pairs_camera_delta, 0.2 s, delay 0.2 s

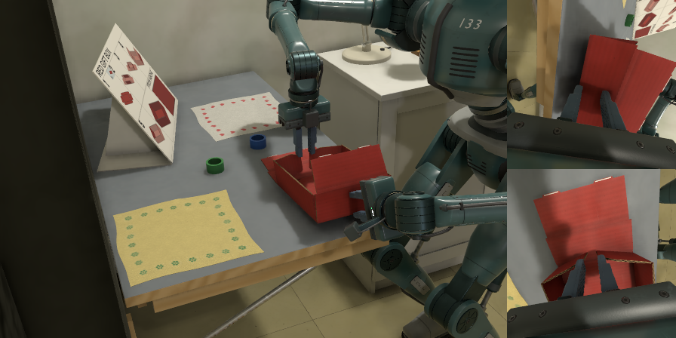R 122 -46 1384, 7 87 49, 94 -22 26, 21. L 208 70 1168, -28 -1 96, -21 -97 -7, 30. Base. Camera 1488, -7 -87 -49

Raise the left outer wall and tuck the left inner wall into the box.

R: position x=+1 y=+6 z=+1 rotation rx=-0.4 ry=+0.1 rz=-0.4 grip=+3 | L: position x=-4 y=-10 z=+5 rotation rx=-2.9 ry=+0.8 rz=-0.6 grip=+16
